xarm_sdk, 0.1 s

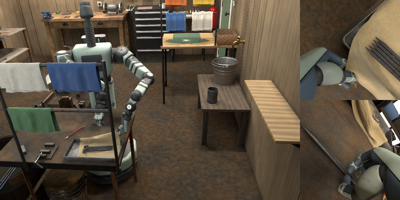R 371 36 717, -1 -1 -100, 97 -24 -1, 0, tips 15 30 90, 16 47 91, 5 36 57, -8 34 51. L 566 142 776, 14 -90 -41, -22 -43 88, 0, tips 12 -39 105, 19 -44 106, 3 -38 104, -11 -38 102. Base. Camera 1912 309 1724, -88 4 -47, 7 100 -4
right.set_servo_cartesian([371.1, 36.2, 717.5, -179.6, 0.6, 76.3])
right.set_gripper_position(0)
right.move_thumb(14.7, 29.8, 90.0)
right.move_index(16.1, 46.7, 91.1)
right.move_middle(5.2, 36.3, 56.8)
right.move_ring(-8.2, 33.7, 50.9)
left.set_servo_cartesian([565.8, 142.1, 776.1, 114.9, -15.2, 2.1])
left.set_gripper_position(0)
left.move_thumb(11.7, -38.6, 104.8)
left.move_index(18.8, -43.6, 106.0)
left.move_middle(2.8, -38.4, 104.5)
left.move_ring(-10.6, -38.4, 102.3)
base.move(0.0, 0.0, 0.0)

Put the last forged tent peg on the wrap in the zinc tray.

right.set_servo_cartesian([371.5, 36.2, 722.8, -179.6, 0.6, 76.3])
right.set_gripper_position(3)
right.move_thumb(14.8, 34.7, 87.9)
right.move_index(16.5, 43.4, 89.7)
right.move_middle(5.2, 36.3, 54.7)
right.move_ring(-8.2, 33.7, 49.6)
left.move_thumb(16.6, -71.5, 87.6)
left.move_index(14.9, -20.8, 94.7)
left.move_middle(3.9, -30.6, 99.5)
left.move_ring(-10.6, -38.3, 102.3)
base.move(-0.1, 0.1, 0.0)
